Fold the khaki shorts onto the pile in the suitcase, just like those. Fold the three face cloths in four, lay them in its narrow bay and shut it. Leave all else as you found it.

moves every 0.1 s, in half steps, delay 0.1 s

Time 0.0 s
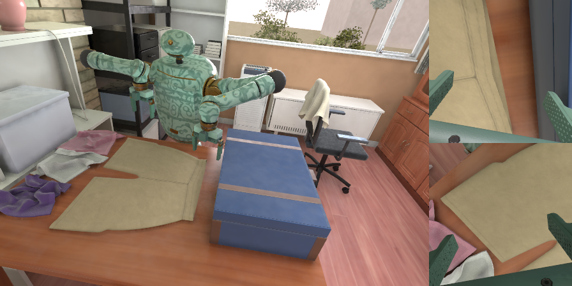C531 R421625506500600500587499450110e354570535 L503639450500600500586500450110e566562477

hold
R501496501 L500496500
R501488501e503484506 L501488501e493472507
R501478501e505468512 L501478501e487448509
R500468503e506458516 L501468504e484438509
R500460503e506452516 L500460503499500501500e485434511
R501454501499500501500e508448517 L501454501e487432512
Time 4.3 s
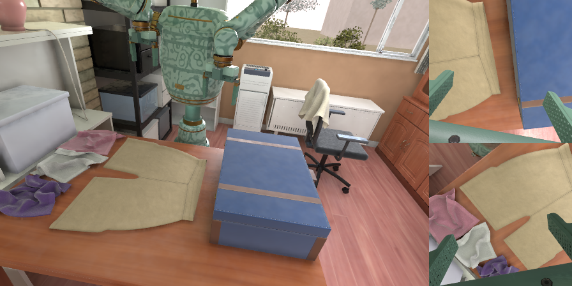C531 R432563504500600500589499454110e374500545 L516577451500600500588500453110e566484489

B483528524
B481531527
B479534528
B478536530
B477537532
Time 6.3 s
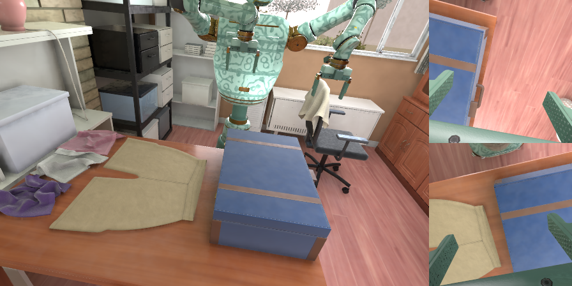C531 R537563508500600500599500490110e466500525 L634577491500600500599500489110e665484543

hold
hold
hold
hold
hold
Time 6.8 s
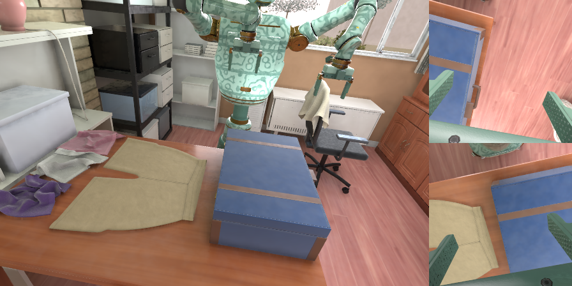C531 R537563508500600500600500490110e467500525 L635577491500600500599500490110e666484544

B501498500
B505491500
B511480501
B517469502
B521461502
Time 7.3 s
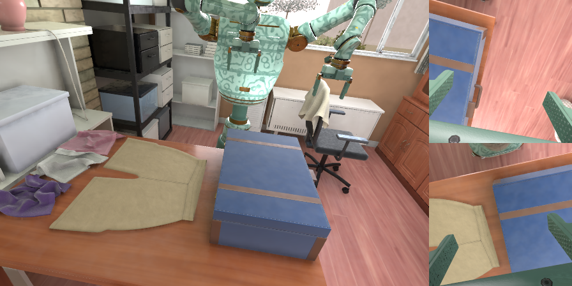C531 R535562507500600500600500490110e463500523 L632577490499600500599501490110e662484542

B524456502
B526453502
B525455502
B522459502
B519466501
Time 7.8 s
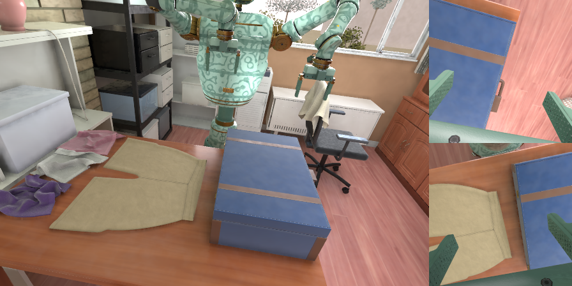C531 R508563495501600500600499491110e435500510 L606577479500600500600500491110e634484531

B514475501
B508486501
hold
hold
hold
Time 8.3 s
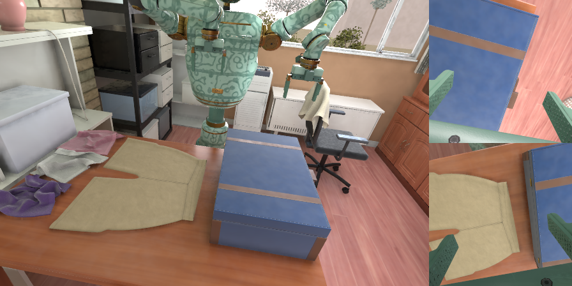C531 R499563491501600500600499492110e428500507 L597577475500600500600500491110e627484528

hold
hold
hold
hold
hold
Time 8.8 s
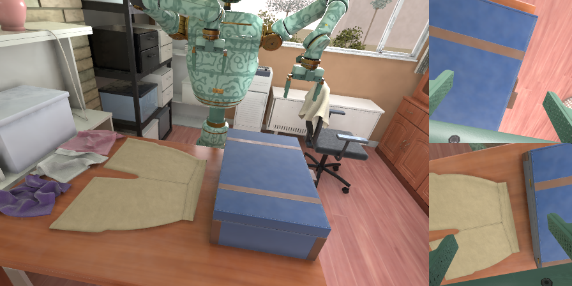C531 R499563491500600500600499492110e428500507 L597577475500600500600500491110e627484528

R500502500 L500502500
R497514500e500512500 L499514501e499512499
R499530501e500528497 L500528500e497526497
R500544500e500540494 L500542500e499538496
R501552499e500546492 L500552500e497542491
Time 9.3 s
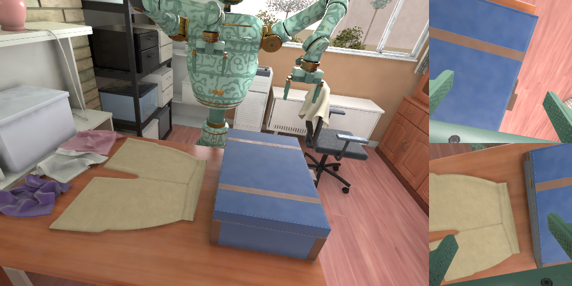C531 R499566491500600500600500492110e428503506 L597580475500600500600500491110e627486528

R500548500e499544493 L500550500e499542493
R499542501e499542493 L500542500e500540497
R499538501e497538494 L499536501500500500500e501538499
R500540503e499540493 L500538503e500538497
R500538500e499540493 L501540501e500538497
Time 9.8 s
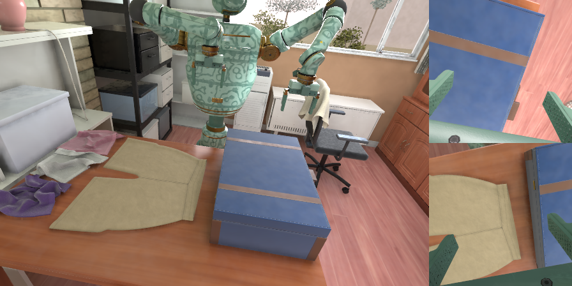C531 R499580491500600500600500492110e428516504 L597594475500600500600500491110e627499526

R500536500e499538493 L500538500e501538499
R500536500e499538493 L500536500e501538499
R500538503e499538493 L501538501e500536497
R500538503e499538493 L500536503e500536500
R500528503e499534493 L499528501e500534506
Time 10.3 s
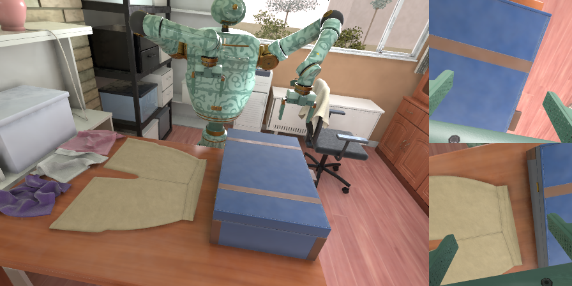C531 R499590491500600500600500492110e427526502 L597604475500600500600500491110e627509526

R500512500e500522497 Le501522507
hold
hold
R500502503
hold
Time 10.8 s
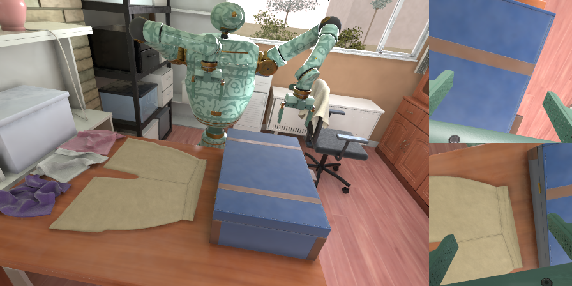C531 R499592491500600500600499492110e427529502 L597606475500600500600500491110e627512527

hold
L501500499499500501500
L503500492494502503500
L504502477490506504500
L506502462483510505500e510510502
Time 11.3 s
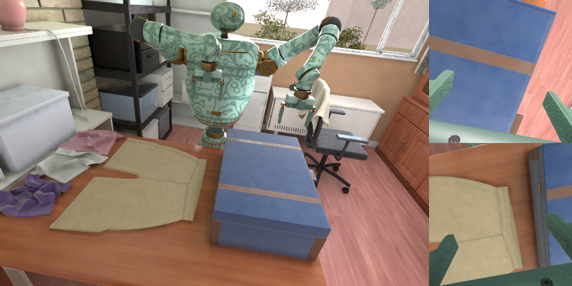C531 R499593491501600500600499492110e427529502 L598607473499600497599501490110e629513527

L508500447476512506500e515514505
L512496431469516507500e524522508
L518494420463520510500e531534510
L526490410454524510500e536540513
L532484402447526505500e539548516
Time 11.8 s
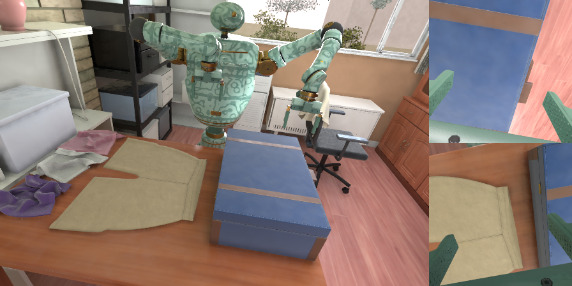C531 R499593491501600500600499492110e427529502 L601607457490596472597503475110e635520529

L539478398441528501500e540554517
L547472401436530496500e540562520
L559466404431532490500e542568524
L568464418428530482500e540574528
L576464429426530473500
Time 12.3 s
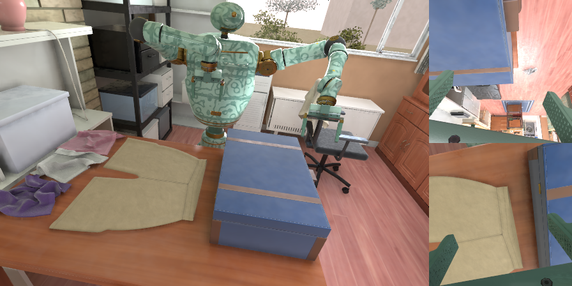C531 R499593491501600500600499492110e427529502 L613601434482573434588483456110e643532533

L578468449425530466500
L580476469426528459500
L578488493427526453500
L570504514431522449500
L557518532435520448500
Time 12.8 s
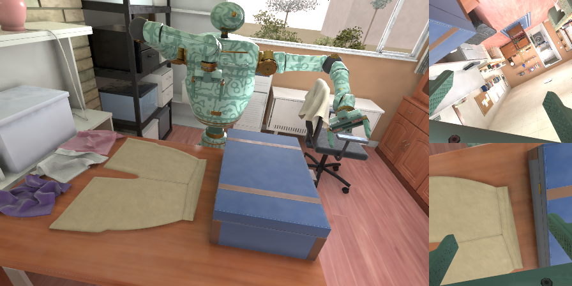C531 R499593491501600500600499492110e427529502 L635595423476523406556424467110e652560544

L544528544440518447500
L532536555447518451500e493596539
L519538556455516457500e486594535
L508540550462516465500e479588525
L500540541471514472500e475582515
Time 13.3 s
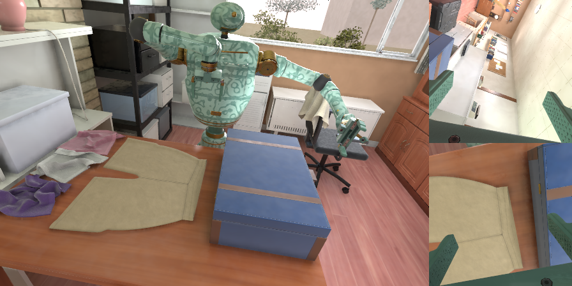C531 R499593491501600500600499492110e427529502 L644604435464492407512401504110e649584553

L496542531481514479500e471574507
L492540521488514484500e469568496
L490542512493512490500e468562489
L486544505499510493500e468554483
L483548499504510496500e467550479
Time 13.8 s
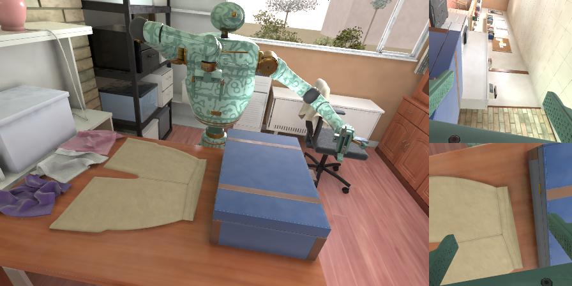C531 R499593491501600500600499492110e427529502 L642616441452487413498401516110e641601552

L482548495509510497500e467542476
L479548495511510498500e468538475
L478546494513508499500e470532476
L476546492511506500500e471528478
L476540492511506500500e475524479
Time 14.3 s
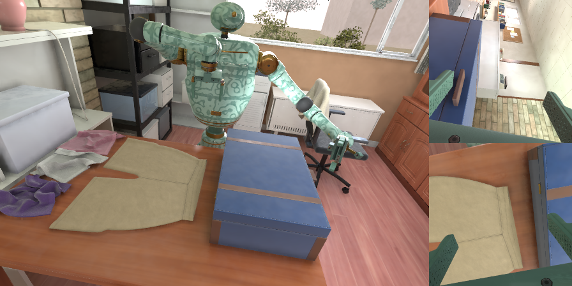C531 R499593491500600500600500492110e427529502 L636628439444494417498400509110e633611545

L478534494511506500500e478518482
L482528495510506502500e482514484
L485522498507504502500e486510488
L489516500504502502500e490506493
Le496502496
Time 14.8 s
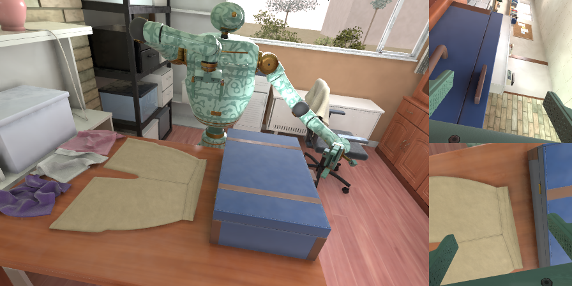C531 R499593491500600500600500492110e427529502 L630636437440499420500400501110e629615541

L497502500
hold
hold
hold
hold
R489500502 L499500499501500499496
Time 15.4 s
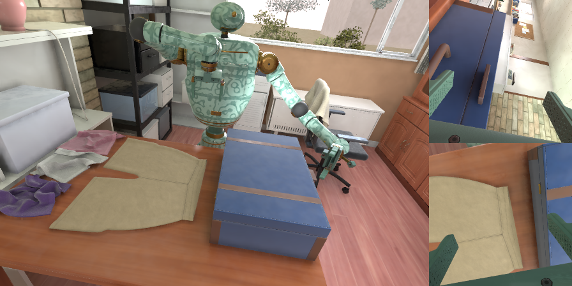C531 R499593491500600500600499492110e427529502 L630637437440500420500400501110e628615541

R474500502 L496500498501500499486
R450502502 L492502497
R432504503 L487504495500500500488
R415504503 L483506494
R409504502 L482506492500500500488
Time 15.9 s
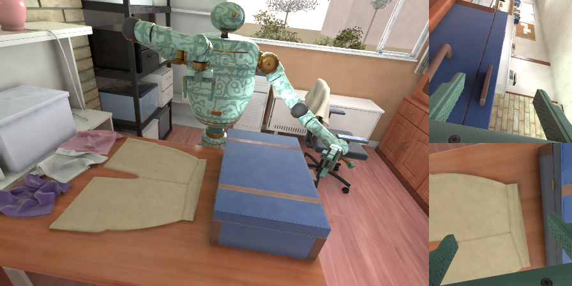C531 R485594491501600500600499492110e414530508 L628638436440500420500400500084e627616541

R408504504 L483508491
R408504504 L483508491500500500488
R408504504 L483508491
R408504504 L483506491500500500488
R407504502 L483506491
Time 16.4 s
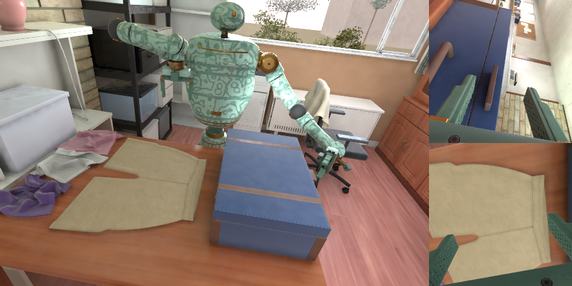C531 R460595491501600500600499492110e395535524 L623640433440500420500400500048e625617539

R407506499 L482506489500500500495
R408506498 L479506487
R407506497 L478504482
R407506497 L478504479
R408506495 L478502479500500500496
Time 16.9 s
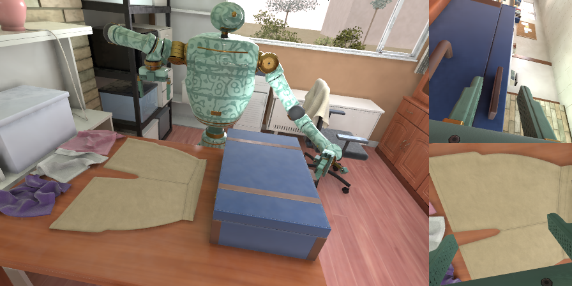C531 R436597490500600500600500492110e383541541 L618642429440500420500400500043e622618535

R412506494 L478502479
R421506494e487510539 L481502479
R442504494e493496528 L485500484
R463502496500500500500e499486517 L490500490
Re503486506
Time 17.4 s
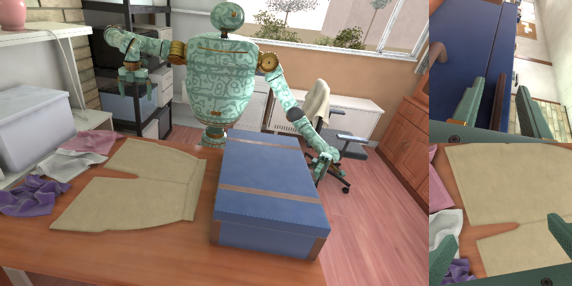C531 R418598488501600500600499492110e380543550 L613642424440500420500400500039e620619531

R494498500
hold
hold
L499500501500500500496
hold
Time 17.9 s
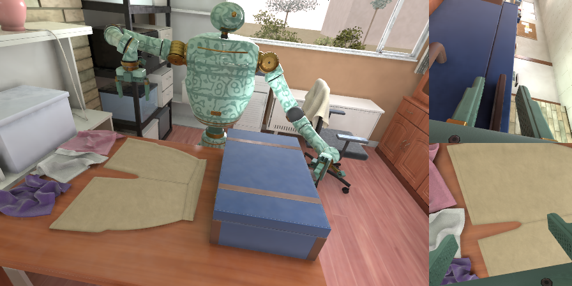C531 R417598488500600500600500491110e380542551 L613642424440500420500400500036e620619531

L500500500500500500496
L501498501
L501498501500500500496
hold
L500500500500500500496
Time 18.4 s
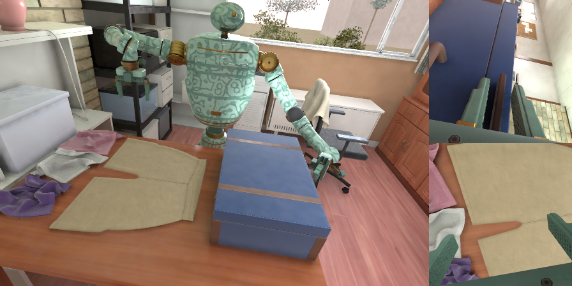C531 R417598488500600500600500491110e380542551 L613642424440500420500400500028e620619532

hold
L500498500500500500496
hold
L500498500500500500496
hold
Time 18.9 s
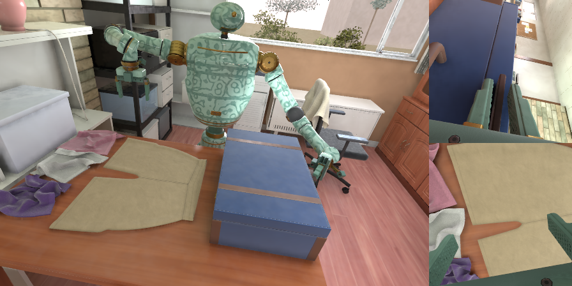C531 R417598488500600500600500491110e380542551 L613642424440500420500400500015e620619531

L499500501500500500496
L500500503
L501500501500500500497
hold
L500500500500500500497
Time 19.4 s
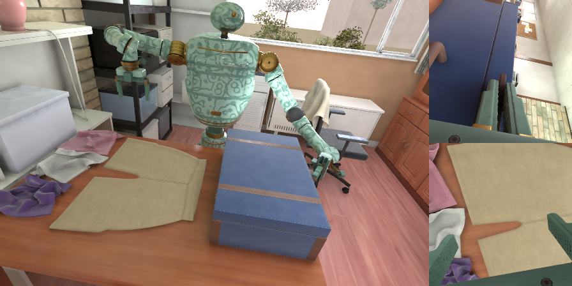C531 R417598488500600500600500491110e380542551 L613642424440500420500400500008e620619531

hold
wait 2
L500494500501500499500
L500486500502500496500
L497472500500500492500
L496460501500500489500
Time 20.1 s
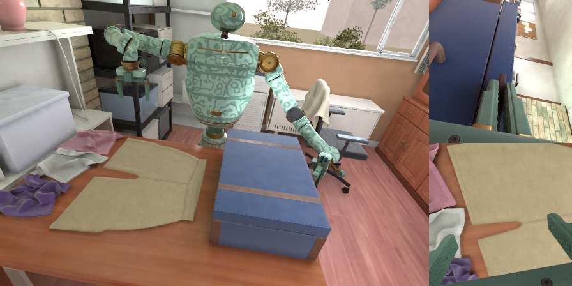C531 R418598488500600500600500491110e380542551 L613641424440501420498400500008e621619533

L493452501499500484500
L490448501501500483500
L486446502501502483500
L483446502501502483500e525482515
L483448502501502483500
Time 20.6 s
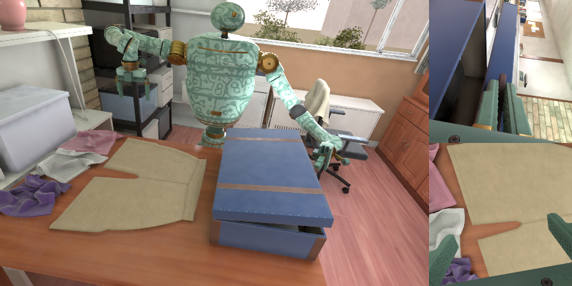C531 R418598488500600500600500492110e380542551 L611627424441507420485401502008e627616539

L480448502502502482500
L477448502501502480500
L476450503501502480500
L473452503502502482500
L472454505502502482500
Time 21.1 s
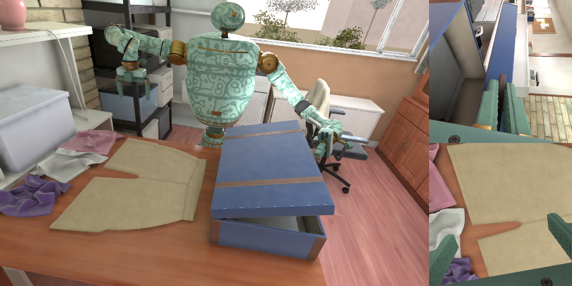C531 R418598488500600500600500491110e380542551 L608613425443514419469405505008e634608542

L472458505502502485500
L473466503503502486500
L479478503503502489500
L483488502503502492500
hold
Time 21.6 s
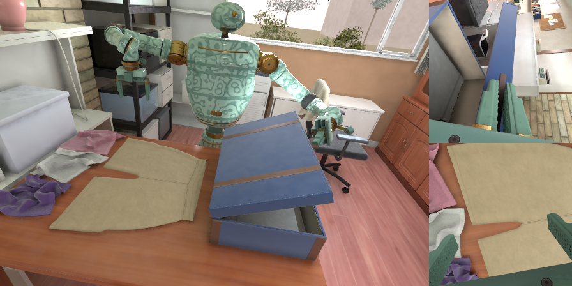C531 R418598488500600500600500491110e380542551 L603602425445519419459409506008e639601542

hold
hold
L487500501504502496500
L483492502504502493500
L476478503505502487500
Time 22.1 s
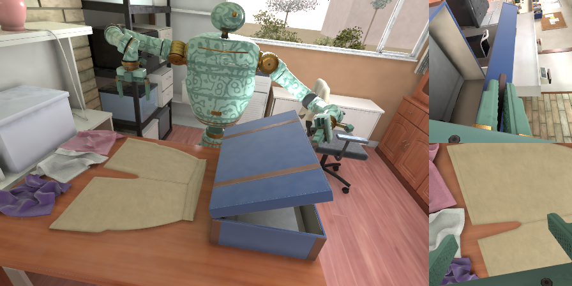C531 R418598488500600500600500491110e380542551 L602600425445520419457410506008e640600541

L467468503503502483500
L460458504502500479500
L456454505502500476500e519448479
L452452507502500476500
L450454505502500476506
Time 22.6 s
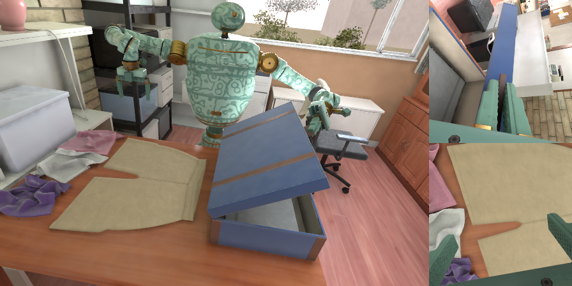C531 R418598488500600500600500491110e380542551 L595589426449526418445417508008e644591539

L449456507502500476500
L447458505502498476500
L445460505502498476500
L443462506501498477500
L440462506501498477500
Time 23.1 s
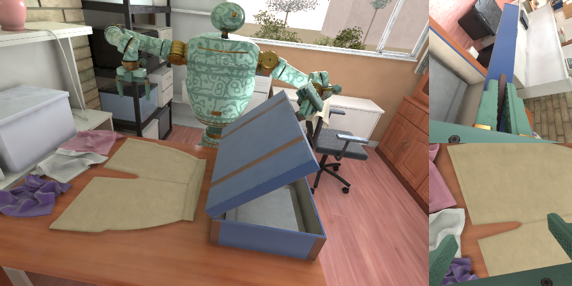C531 R418598488500600500600500491110e380542551 L580573428455535418428431510009e643583527

L438466506499498476500
L438468506499498476500
L435470506502498476500
L433474505502498476500
L432476506501498477500
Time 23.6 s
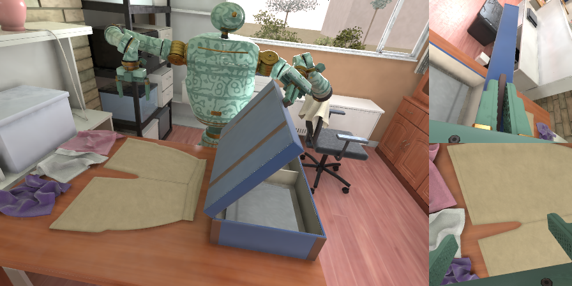C531 R418598488500600500600500491110e380542551 L564563430463541417416447511009e635578511

L430480505499498476500
L430484505501498475500
L428486504502498476500e451440444
L428490504502498476500e452426452
L429494503502498476500e449422457
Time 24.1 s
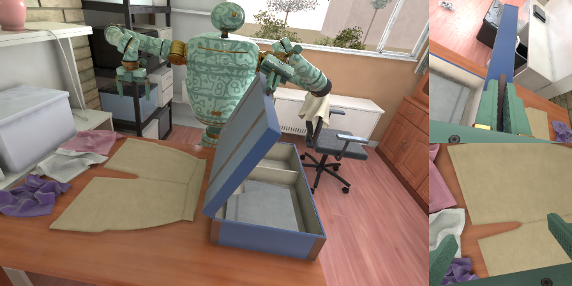C531 R418598489500600500600500491110e380542551 L546555433471546416407465513009e624565497

L428496502502496476500e445418461
L426500503502496476500e439416467
L428502502502496476500e433418472
Re500500500 L435506500501496477500e436424481
L448510500502496482500e442436488
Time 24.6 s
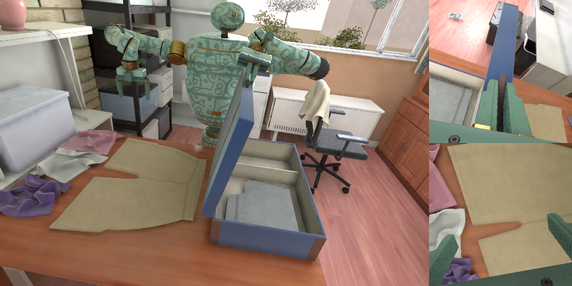C531 R417598489500600500600500491110e380542551 L528551435480548415402485514008e609544489

L465514494502496487500e456454494
L479514492503496492500e469472496
L492516491503496494500
hold
hold
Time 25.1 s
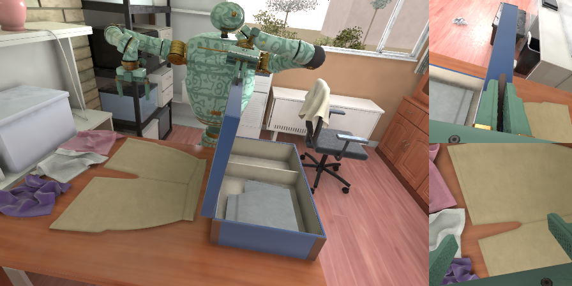C531 R417598489500600500600500491110e380542551 L522551436483549414402490514008e603538489

hold
L496512493503494494500
L490508495e479476501
L480502499503496492500e473464503
L476498503503496489500e466452507
L473496503502496487500e459450508
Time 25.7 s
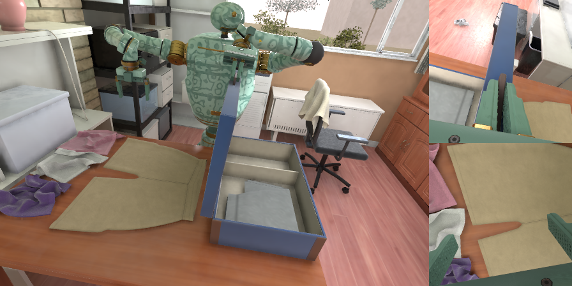C531 R417598488500600500600500491110e380542551 L518551436485549414401495514008e599532489

L473496503500496489500e457452510
L474496505502496490500e459460508
L479496503500496492500e463468507
L486496502500496492500e470476506
L491494503e479480506
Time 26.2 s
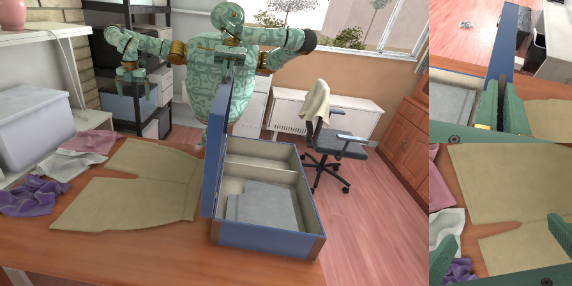C531 R417598488500600500600500491110e380542551 L511551437489550414401502514008e591524491

L496494501e486486505
Le491488505
hold
hold
hold
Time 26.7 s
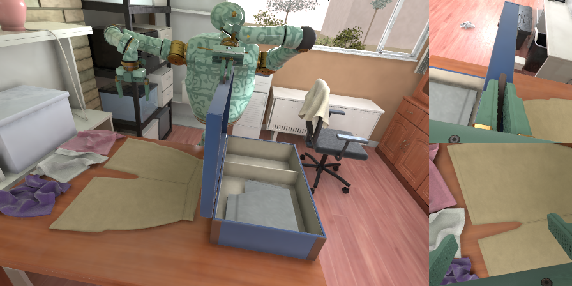C531 R417598488500600500600500491110e380542551 L511551437490550414401503514008e590522491

L499498499
L494500497500496497500
L492502497499496496500e480486505
L490502498499496496500e478480509
L492502497499496496500e480482508
L504500496500498500500e500504497
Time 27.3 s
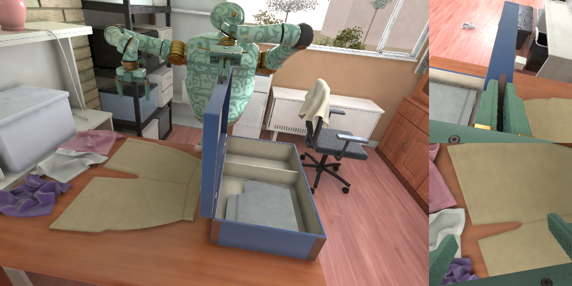C531 R417598488500600500600500491110e380542551 L509551438491550414401505514008e587520492

L510500496500498500500
hold
L503500497
hold
hold
L502502496499496496500
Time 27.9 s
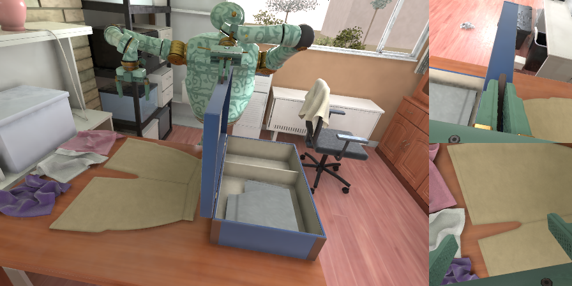C531 R417598488500600500600500491110e380542551 L509551438490550414401505514008e588521492

L497502497500494494500
L492502497500496494500
L490504498500496494500
L492504497500496494500e477484508
L492504497500496494500e477480510
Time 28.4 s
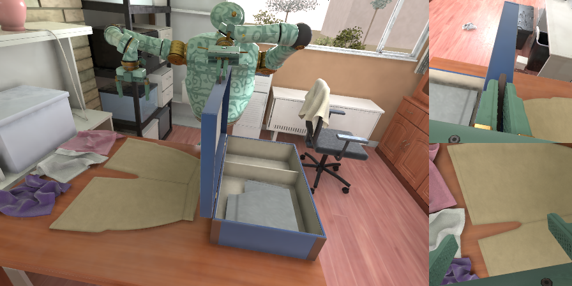C531 R417598488500600500600500491110e380542551 L507551438492550414401507514008e585520492

L492504497500496494500e477484508
L492504497500496494500
L493504496500496494500
L493504496500496494500
L492504497500496494500
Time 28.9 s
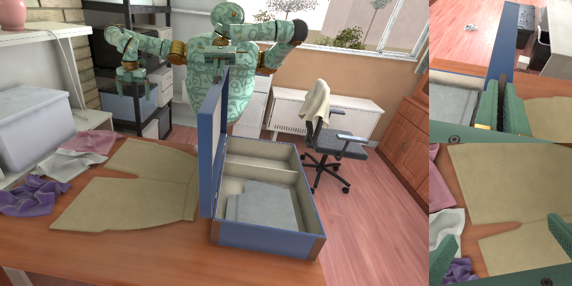C531 R417598488500600500600500491110e380542551 L504552438494550414401510513008e580517493

L490504495500496494500
L490504495500496494500
L492504494500498494500
L493504496500498494500
L492506494
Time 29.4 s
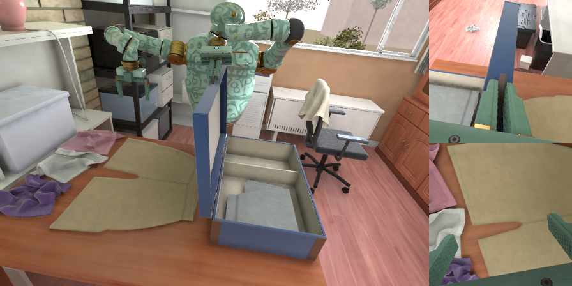C531 R417598488500600500600500491110e380542551 L501552439495550414402514514008e577517493

L490506495500496494500
L492506494499496493500
L492506494
L493506496499496496500
L493506496499496496500
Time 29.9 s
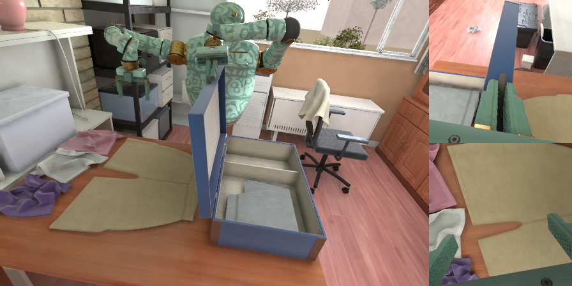C531 R417598489500600500600500491110e380542551 L498553439497550414402516513008e573516493

L492506494500496494500
L492506494500498494500
L492506494499498496500
L492506494499496496500
L492506494499496493500
